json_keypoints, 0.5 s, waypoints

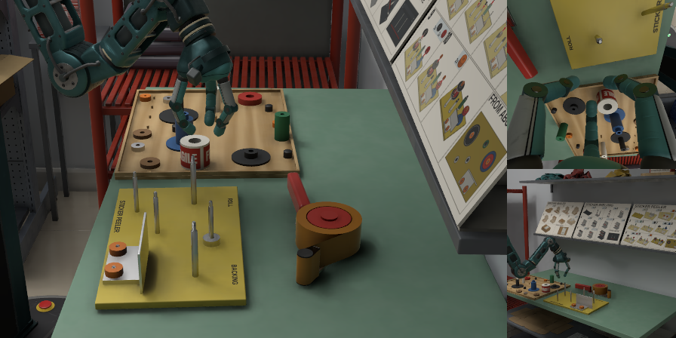R 490 -21 144, 0 -1 -100, -95 30 0, 40, tips 0 -28 153, 24 14 153, -25 14 153. Base. Camera 1012 -1202 688, -31 84 -44, 94 35 1
{"arm": {"points": [490.1, -20.5, 263.8, 519.0, -30.3, 144.0, 461.7, -12.3, 143.7], "thumb": [0.0, -28.3, 152.9], "index": [24.3, 14.1, 152.7], "middle": [-24.7, 14.2, 152.9]}, "base": [0.0, 0.0, 0.000]}

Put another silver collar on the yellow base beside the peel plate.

{"arm": {"points": [329.9, 88.7, 226.5, 359.3, 92.0, 106.4, 299.8, 85.6, 106.6], "thumb": [0.0, -28.3, 153.2], "index": [24.9, 14.3, 153.0], "middle": [-24.2, 13.9, 153.1]}, "base": [-0.1, 0.0, 0.000]}
